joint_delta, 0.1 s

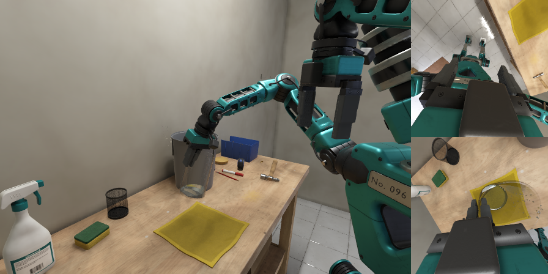R joints -20 134 11 99 -69 55 -94, 496 -420 253, 37 -18 -91, -84 -49 -24, 10. L joints 148 5 -92 77 147 -104 78, 281 -40 463, 0 0 -100, 0 -100 0, 94. Torso joints 238. Camera 575 331 545, -18 -95 -25, -98 18 2

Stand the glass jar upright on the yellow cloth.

R413507578529438550580490 L500501500502500501501500
